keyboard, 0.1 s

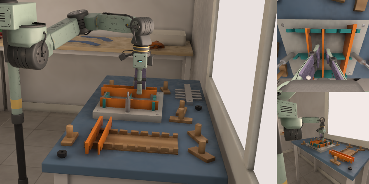R 19 390 1336, 0 100 -1, -9 -1 -100, 17. Base. Camera 468, 1 29 96, 100 -4 0

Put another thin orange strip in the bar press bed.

> x17
